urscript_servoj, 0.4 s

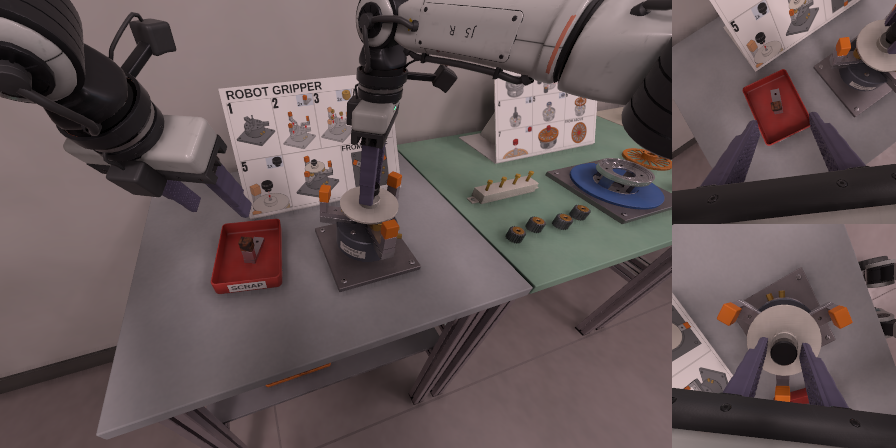R joints 108 8 -107 54 -67 90 153, 578 -73 165, 0 0 -100, -94 34 0, 45. L joints 107 50 -85 121 -96 86 62, 477 164 215, 46 -9 -88, -18 -98 0, 70. Torso joints 361. Head -1 43. Camera 153 -2 475, 73 -1 -68, -2 -100 0
servoj([1.8896, 0.1402, -1.8611, 0.9412, -1.1746, 1.5655, 2.6671]) # right
rq_move(165) # right
servoj([1.8676, 0.8647, -1.4910, 2.1134, -1.6753, 1.4984, 1.0821]) # left
rq_move(116) # left
set_torso([0.361])
set_head([-0.0203, 0.7508])

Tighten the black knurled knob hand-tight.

servoj([1.8548, 0.1487, -1.7884, 0.9361, -1.2411, 1.6005, 1.8243]) # right
set_head([-0.0225, 0.7496])
